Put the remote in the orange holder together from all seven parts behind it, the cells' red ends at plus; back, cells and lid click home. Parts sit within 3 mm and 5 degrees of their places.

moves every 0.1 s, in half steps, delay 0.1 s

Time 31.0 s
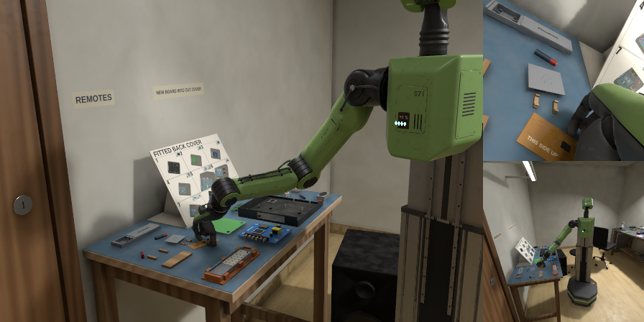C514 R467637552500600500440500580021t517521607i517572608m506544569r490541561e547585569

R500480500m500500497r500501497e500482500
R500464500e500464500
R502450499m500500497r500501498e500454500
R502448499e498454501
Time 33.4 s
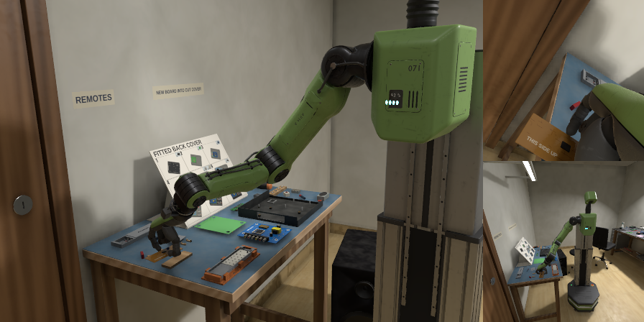C514 R445622505500600500425500566022t517521607i517572608m506545563r490543556e520570537

hold
hold
hold
hold
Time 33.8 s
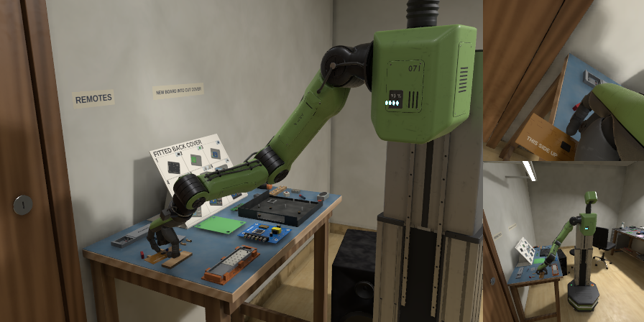C514 R444623503500600500425500566022t517521607i517572608m506545563r490543556e520570537

R500500500
hold
R509500504 B500500500
R526500513501498502500
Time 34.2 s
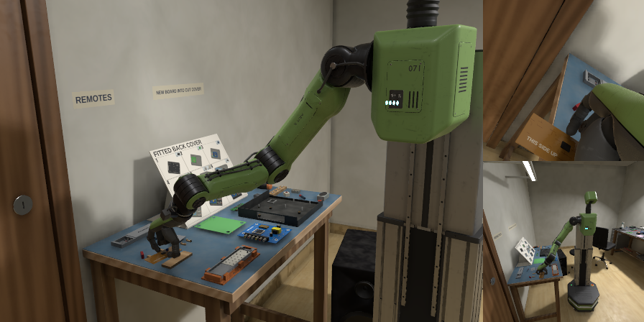C514 R444623503500600500425500566022t517521607i517572608m506545563r490543556e520570537

R547500521502496503500
R568500530503494505500
R586498533503492505500
R600494532504490502500
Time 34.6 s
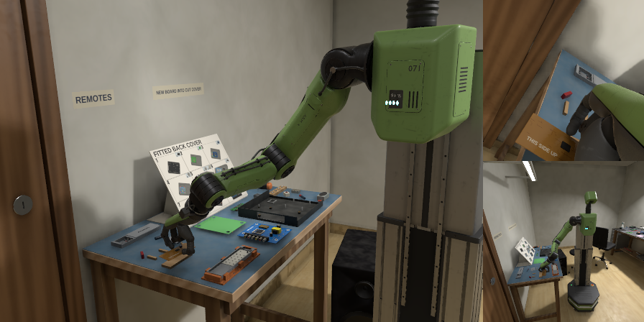C514 R458623510496600502422496562022t517521607i517572608m506545563r490543556e527569550

R606490527502488499500
R608488523499488498500
R605486518498490497500
R599484515497492495500
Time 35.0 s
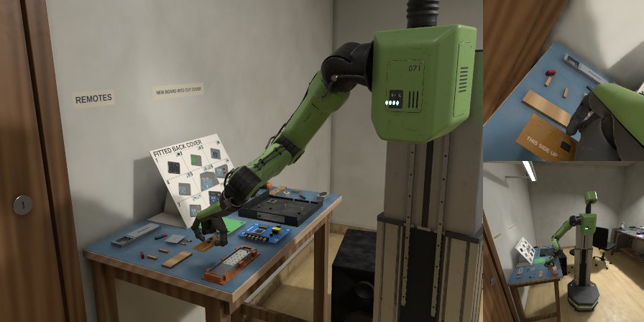C514 R477620515496600502417496556022t517521607i517572608m506545563r490543556e534563563

R582484510499492494500
R561488506499494494500
R539494503
R516498500499498498500
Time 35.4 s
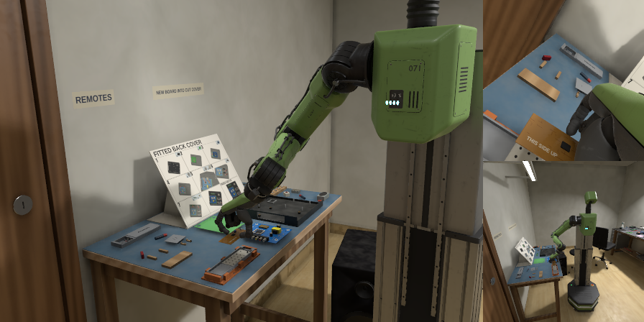C514 R492617518499600500415499552022t517521607i517572608m506545563r490543556e540556573

hold
hold
hold
R501500502500502500500
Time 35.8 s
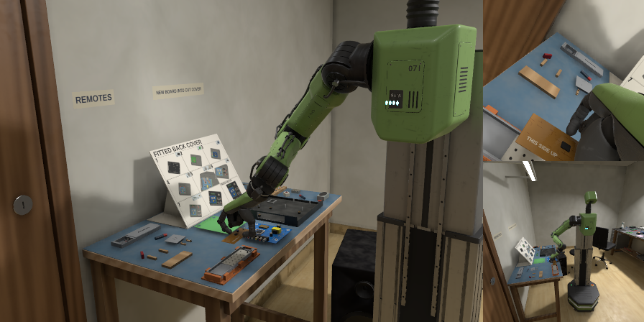C514 R493617518500600500414500552022t517521607i517572608m506545563r490543556e540555574

R499500503
hold
hold
hold
R500504500
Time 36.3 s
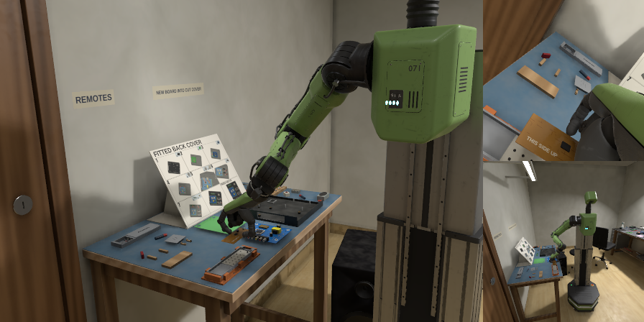C514 R493617518500600500415500552022t517521607i517572608m506545563r490543556e540555574

R500516500e500518500
R500534500t501505498e502534499
R500548500e503546498
R500554500e503550498
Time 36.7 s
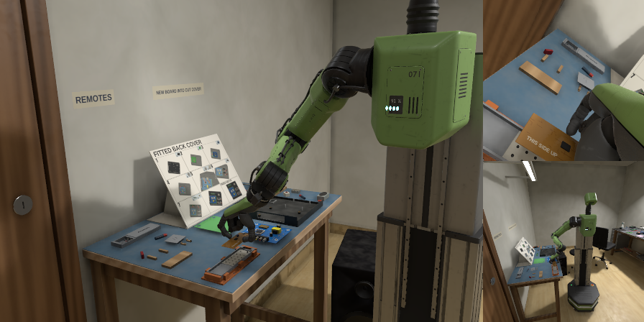C514 R493623518500600500415500552022t517521607i517572608m506545563r490543556e541561574

R502550499e502550499
R502538499e498544501
R502522499e496530500
hold
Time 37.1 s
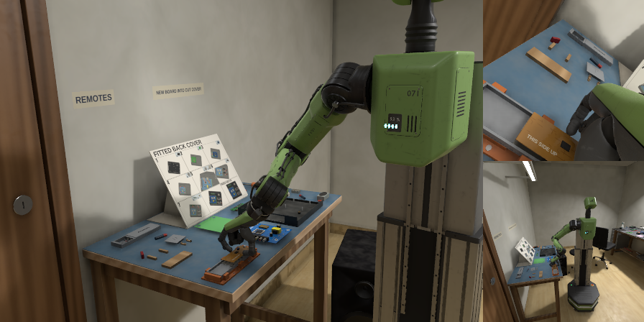C514 R493631518500600500415500552022t518521606i517572608m506545563r490543556e541568574

hold
hold
R500500500
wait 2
R498500501500496500500
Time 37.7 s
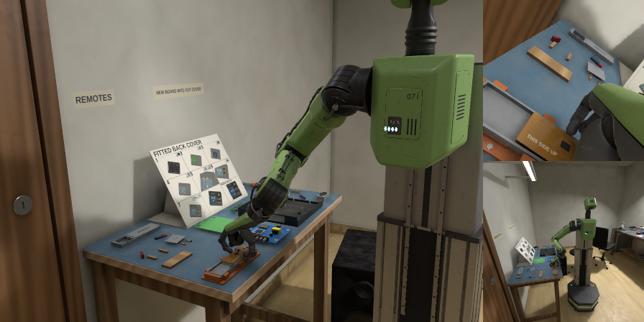C514 R493632518500600500415500552022t518521606i517572608m506545563r490543556e540569574

hold
R501500502500496500500
hold
R500498500500500500500
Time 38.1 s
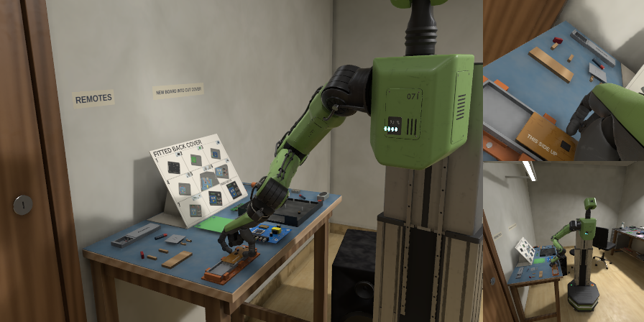C514 R493632518500600500413500550022t518521606i517572608m506545563r490543556e540568574

hold
Rt499504499
Rt500502499i501497499
Rt500499500i500501500
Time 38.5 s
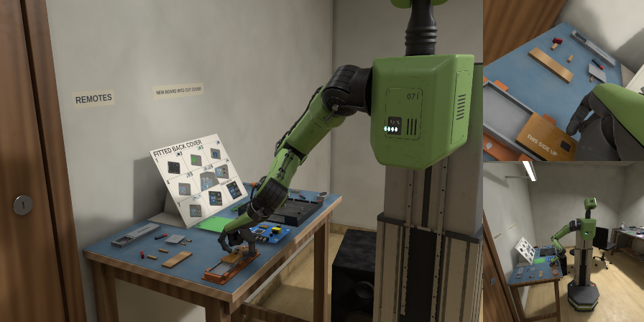C514 R493632518500600500414500550022t518521606i517572608m506545563r490543556e540568574

Rt500498500i500502500
Rt499497500i499503500
Rt499495501i499505500m500499504r500499503
Rm500499506r500499505
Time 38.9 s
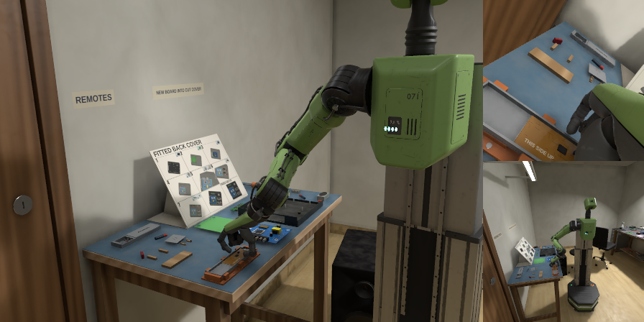C514 R493632518500600500414500550025t517519606i516574608m506545563r490543556e540568574

Rt499498500m500500506r500499505
Rm500500506r500499506
Rm500500505r500499505
Rm500500504r500499504
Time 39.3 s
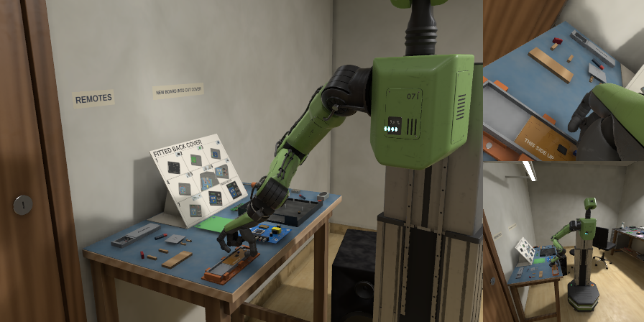C514 R493632518500600500414500550029t516516607i516577608m506544572r490541564e540568574

hold
Rr500500501
Rm500500501
R502496499
R502484499e500484500
R500472500e500472500
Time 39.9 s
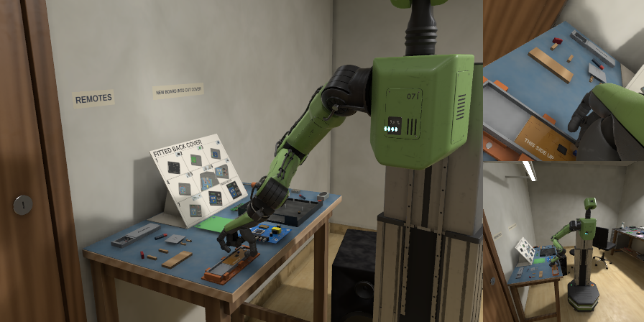C514 R493631518500600500414499550029t516516607i516578608m506544574r490540566e540567574

R498470501e500470500
R500484500
hold
hold
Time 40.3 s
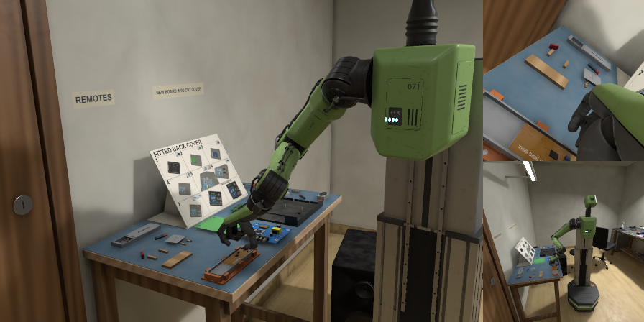C514 R493626518500600500414500550029t516516607i516578608m506544574r490540566e540563574

R500490500501500502500t500503500i500499500
R498482501502500503500i500497499m500500499r500500499
R482486506506504506500t500502500i500497500m500499500r500500501
R460494514510510506500t500501499i500498499m500499500r500500501
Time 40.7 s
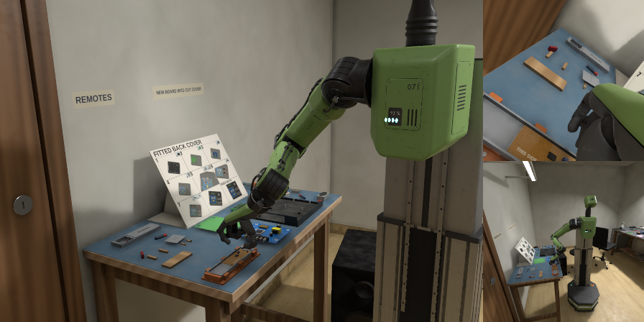C514 R493625518499600501414498550027t516518607i516576608m506544574r490540565e539562575

R426502524516518507500t501504499i501496499m500500498r500500499
R400504535521526509500t500500499i500499500m500501500r500499500
R380504540521536509500t500502500i500497500m500500499r500500499
R370498538516544507500t500498501i500500501m500500501r500500501
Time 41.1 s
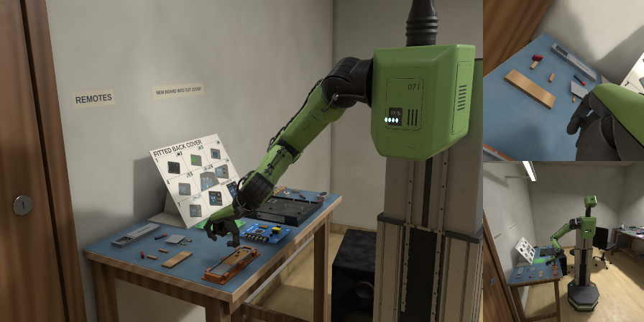C514 R479625523494599512421488560022t516521606i517573607m506544573r490540565e533566569

R366496529508550507500t500501500i500497499m500500499r500500499
R370496520501550502500t500499500i500499500m500500501r500500501
R376498509493546500500t500502499i500497499m500500499r500500499
R383498505488536500500t501501500i500502501m500500501r500500501
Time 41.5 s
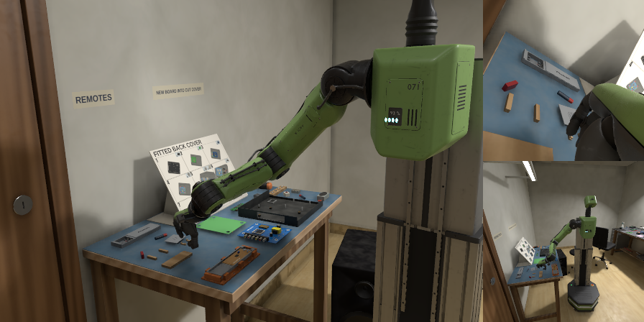C514 R449625529498598519449483584021t516520606i517571607m506543573r490540566e516573545

R393500507485524502500
R404498509485514502500t500500501
R425498511488508503500
R449498511490504503500
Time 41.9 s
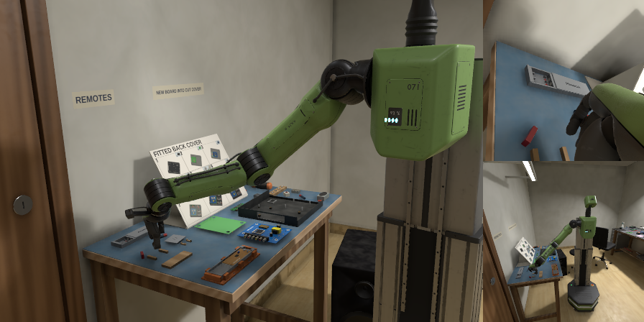C514 R428625530502600509463492593021t517522606i517573608m506544574r490540566e503568530

R473500506
hold
hold
hold
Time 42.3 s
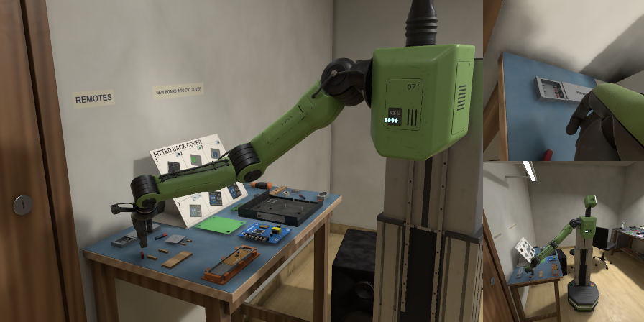C514 R423625531501600505464495593021t517522607i517573608m506544574r490540566e502567528

R498510501498500501500
R498524501497502502500
R498538501494502501500
R500544500494500501500
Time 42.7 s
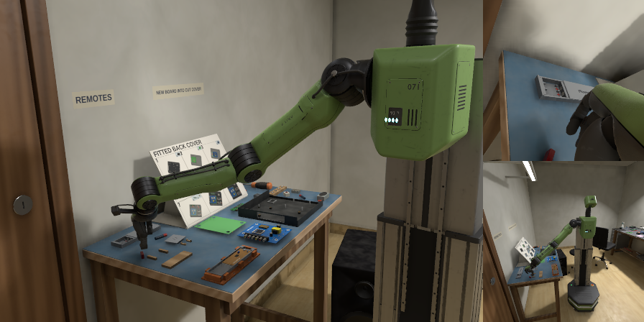C514 R422627531500600504465496593021t517522607i517573608m506544574r490540566e502567528

R500542500494500501500
R501532502
R500516500
hold
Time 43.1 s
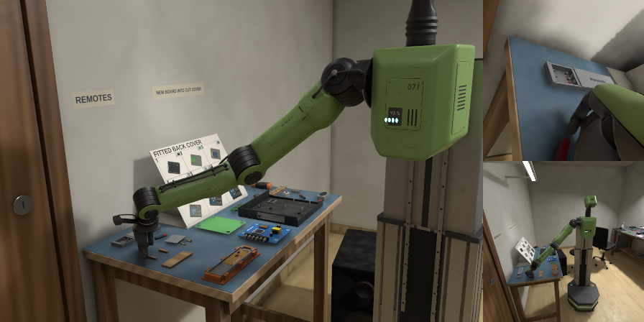C514 R422636531500600500465500594021t517522607i517573608m506544574r490540566e502568524

R500500500500500500500
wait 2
Rt500505500i500496500
Ri500495500
Rt501505500i501495500
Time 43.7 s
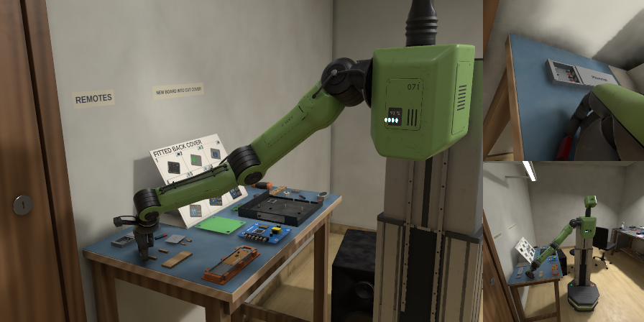C514 R422636531500600500465500594016t517525607i517570608m506544574r490540566e501568524

Ri501495500
Ri501495500
Ri500495500
Rt500499499i500498499
Rt500504497i501496497m500500498r500500497
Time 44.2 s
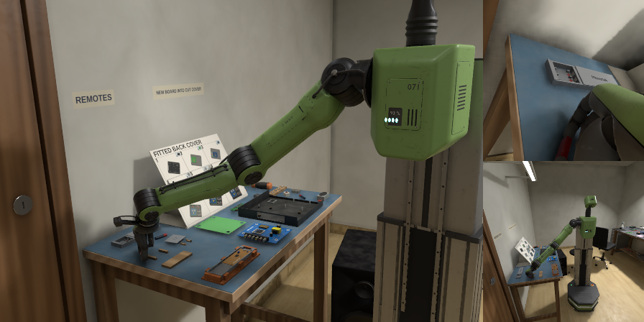C514 R422636531500600500465500594012t517526607i518565608m506544574r490540566e501568524

Rt500509496i501493496m500500497
Rm500500497r500500497
Rt501510497i502490496m500500497r500500497
Ri502489496m500500497r500500497
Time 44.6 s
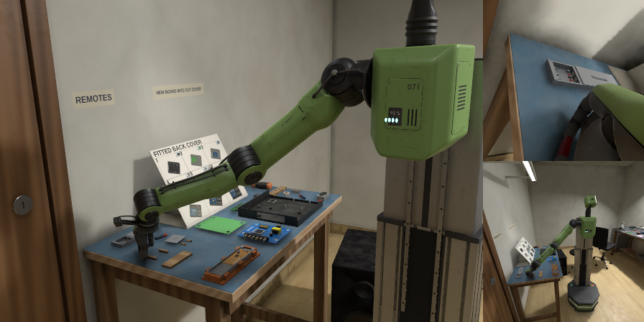C514 R422636531500600500465500594011t517528606i518565607m506544571r490540563e501568524

Rm500500497r500500497
Rm500500497r500500497
hold
R501496497m500500497r500501497
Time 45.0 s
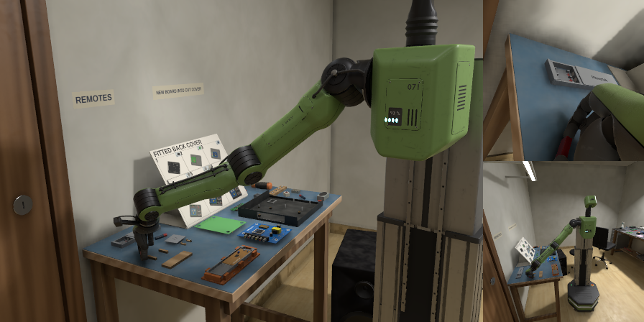C514 R422636531500600500465500594011t518528607i518564608m506544567r490540559e501568524

R501486497503500501500
R500472500504500500500m500500497
R500454500506500499500m500501498r500501499
R500444500509500499500
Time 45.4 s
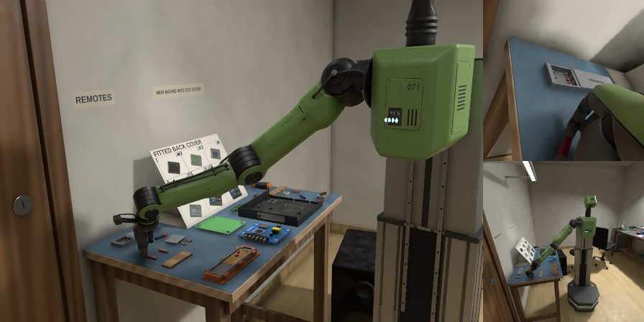C514 R422632531500600502465498594011t518528607i518564608m506544564r490541557e502567526

R509450504510498501500
R521464509513496502500r499501499
R543482514515492503500
R563496517518486503500
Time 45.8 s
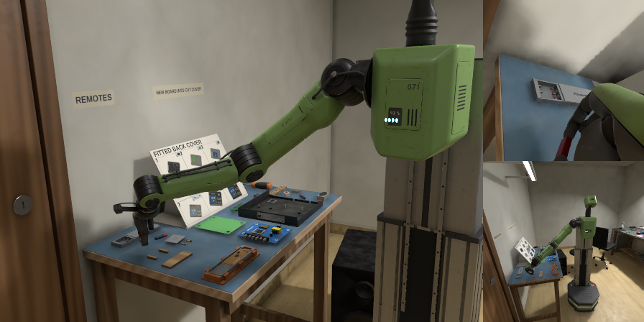C514 R425623532498600510463490592011t518528607i518564608m506545563r490542556e505568534

R586504513519482505500
R601504506515480505500
R612502498510478506500
R620502491506474506500
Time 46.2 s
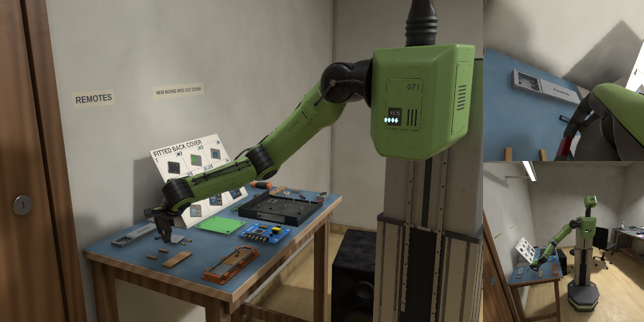C514 R440623535493598520453479586011t518528607i518564608m506545563r489543555e515570548

R625502488499470503500
R628504486495466499500
R629506483490464494500
R628508481485462490500
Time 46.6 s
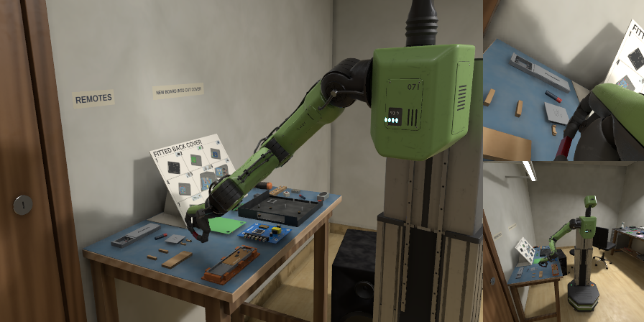C514 R466623534486597519437476574011t518528607i518564608m506545563r489543555e527564567

R623508482482464485500
R615506482483470482500
R590506485487478482500
R565504488491484484500
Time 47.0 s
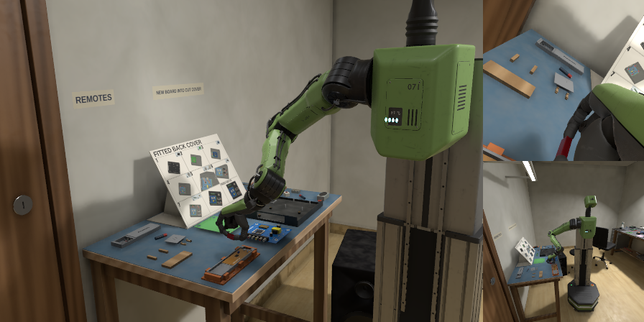C514 R491624531492600505419490557011t518528607i518564608m506545563r489543555e533550580

R534504492
hold
hold
hold
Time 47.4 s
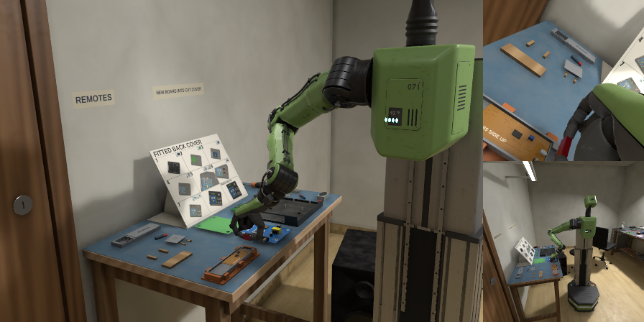C514 R500624529498600501414498552011t518528607i518564608m506545563r489543555e534546582

R499512503498498497500
R499524505497496495500
R498530504497496495500
R498528501497498495500
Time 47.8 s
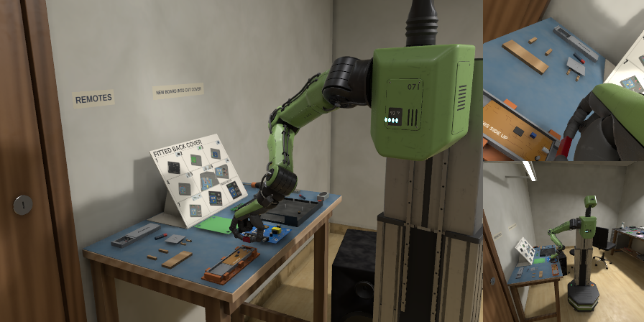C514 R500627530500600500414500551011t518528607i518564608m506545563r489543555e535546583

R499516498
R502506499
hold
hold
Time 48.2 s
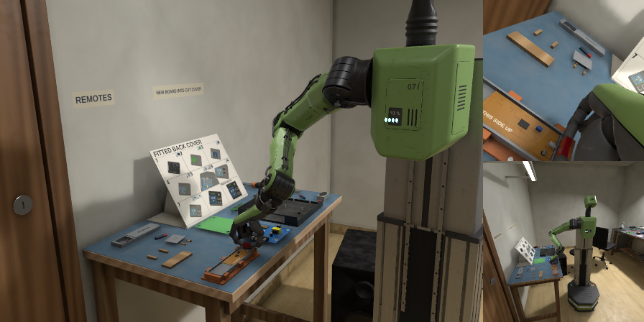C514 R500631530502600499413502550011t518528607i518564608m506545563r489543555e538549583

hold
R497500499
hold
R498502501
hold
R502500499
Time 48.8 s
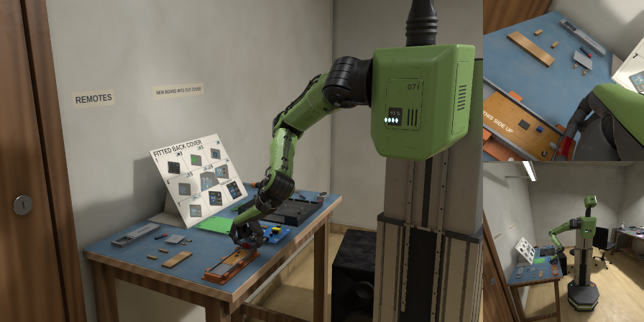C514 R500631530502600499413502550011t518528607i518564608m506545563r489543555e538549582

hold
R503500498
hold
R501502502
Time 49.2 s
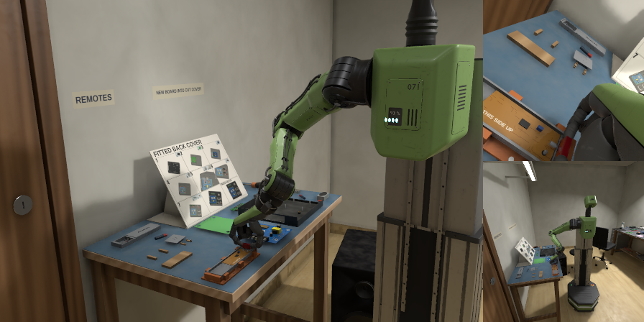C514 R500631530502600499413503550011t518528607i518564608m506545563r489543555e538550582

Rt499509496i502489494
R499502503
hold
hold
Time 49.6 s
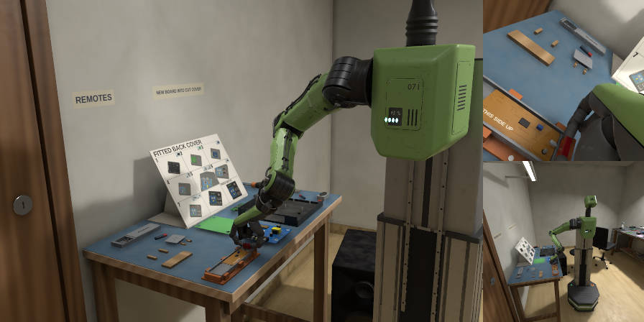C514 R500631530502600499413503550011t517528607i518564608m506545563r489543555e538549583

R500502500
hold
hold
hold
